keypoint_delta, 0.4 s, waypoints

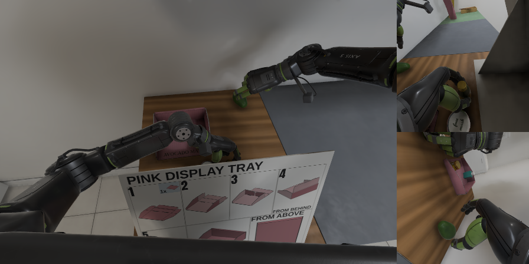R 190 471 498, -16 85 50, -95 1 -32, 76, tips 15 1 124, 24 92 125, 7 92 125, -10 40 66, -21 39 60. L 95 541 225, 22 88 -42, -90 1 -44, 27, tips 15 -25 124, 23 -67 125, 6 -68 125, -9 -40 59, -21 -40 53. Base. Head 2 56. Camera 575, 0 83 56, 100 0 0

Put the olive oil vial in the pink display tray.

R500500500504500501496500498t500500500i500500500m500500500r500500500l500500500 L496432503514501507487501494t501481495i499508498m500509497r499499498l500499498 B500500500
